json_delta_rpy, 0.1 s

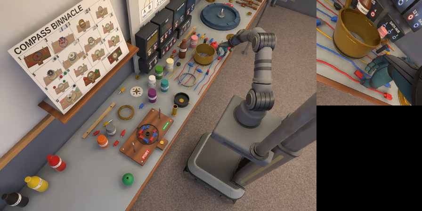R 381 -408 36, -12 3 -99, 96 -24 -12, 24, tips 13 21 105, 20 57 105, 5 58 105. Base. Camera 165 735 1069, 28 -45 -85, -83 -55 1

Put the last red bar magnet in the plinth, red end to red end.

{"arm": {"position": {"x": 0.0, "y": 0.0, "z": -4.8}, "grip": 0.29}}
